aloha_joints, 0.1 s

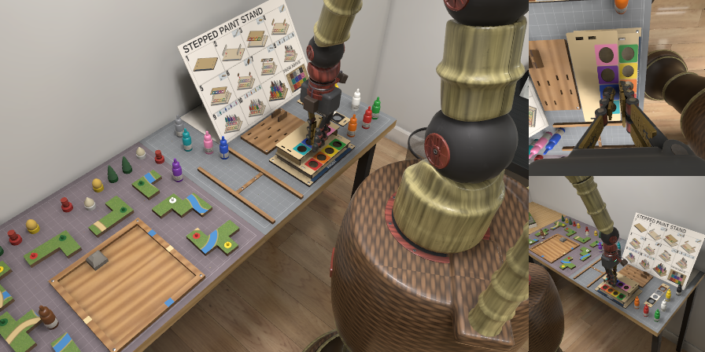R joints 56 16 47 99 1 19 -117, 285 -377 872, 1 0 -100, -86 51 0, 10. Torso joints 317. Base. Camera 229 581 1722, 14 -68 -72, -98 -20 0
[0.981, 0.277, 0.814, 1.721, 0.022, 0.325, -2.036, 0.08, 0.317, 0.000, 0.000, 0.000]

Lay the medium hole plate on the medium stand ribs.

[0.980, 0.285, 0.818, 1.716, 0.022, 0.317, -2.036, 0.00, 0.317, 0.000, 0.000, 0.000]
